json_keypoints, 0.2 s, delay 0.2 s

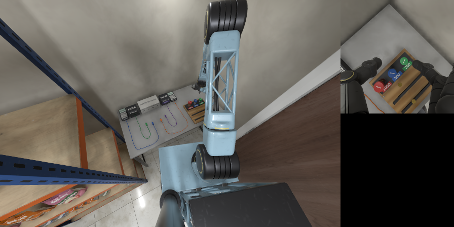R 732 -209 1001, 43 -24 -87, -49 -87 1, 70, tips 0 -48 174, 30 124 157, 0 46 177, -30 124 157. Base. Camera 8 193 1827, 52 -7 -85, -14 -99 0
{"arm": {"points": [680.5, -179.9, 1105.4, 753.8, -169.7, 1000.7, 710.0, -248.7, 1001.3], "thumb": [0.0, -47.8, 174.5], "index": [30.3, 124.3, 157.3], "middle": [0.0, 45.8, 176.9], "ring": [-30.3, 124.4, 157.1]}, "base": [0.0, 0.0, 0.000]}

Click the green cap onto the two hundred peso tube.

{"done": true}
